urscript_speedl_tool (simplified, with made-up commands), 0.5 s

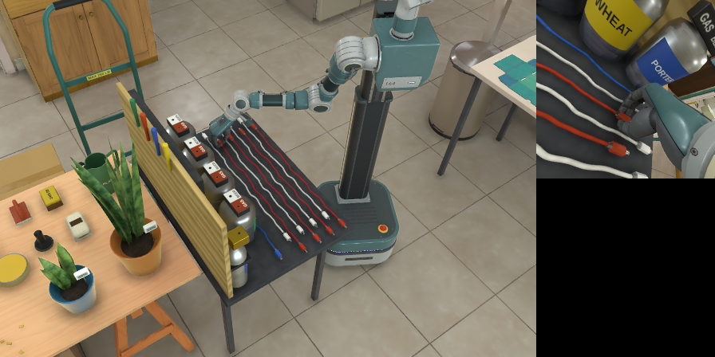R -192 1619 1540, -6 100 7, -86 -1 -51, 11, tips 14 34 124, 23 59 125, 6 59 125, -9 41 59, -21 40 54. Base. Camera 2334, 1 77 64, 100 -1 0

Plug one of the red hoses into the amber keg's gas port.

speedl(in_tool([-0.007, 0.005, -0.036, 0.00, 0.00, 0.00]), a=5)
rq_move(255)
set_thumb([-0.002, -0.017, 0.011])
set_index([0.003, 0.010, 0.004])
set_middle([0.001, 0.010, 0.004])
set_ring([-0.001, 0.005, -0.004])
set_little([-0.001, 0.002, -0.003])
set_base([0.000, 0.000, 0.000])
